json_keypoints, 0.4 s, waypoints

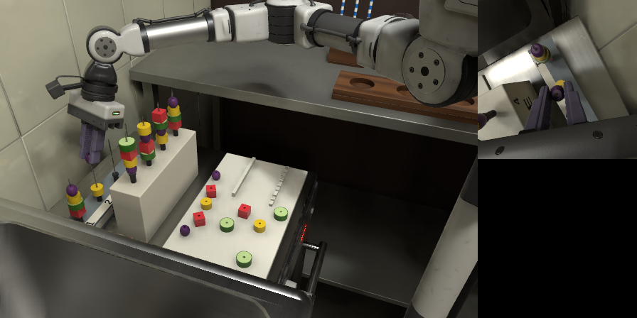R 759 329 156, -7 37 -93, 98 18 0, 19. Base. Camera 54 607 664, 57 -57 -59, -70 -71 1
{"arm": {"points": [767.7, 284.8, 266.9, 740.4, 325.9, 155.8, 778.5, 332.8, 155.7]}, "base": [0.0, 0.0, 0.000]}

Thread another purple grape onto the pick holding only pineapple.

{"arm": {"points": [767.6, 285.5, 213.0, 741.6, 326.8, 102.0, 777.1, 333.2, 101.9]}}
